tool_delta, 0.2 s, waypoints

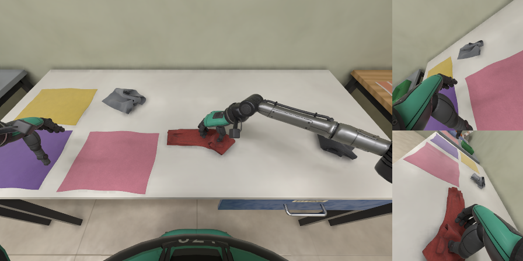R 60 525 373, 1 100 -1, -92 1 40, 44, tips 15 17 124, 21 76 125, 4 75 125, -13 75 122, -28 77 110. L -438 420 271, 1 100 0, 18 0 -98, 96, tips 15 12 123, 21 -106 124, 4 -106 125, -12 -107 122, -28 -105 102. Base. Head 0 49. Camera 1358, 0 79 61, 100 0 0

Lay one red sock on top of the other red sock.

R500500500500500500501t500500500i500500500m500501500r500501500l500501500 L501500500500500501500t500500500i500500500m500500500r500500500 B500500500 E502499
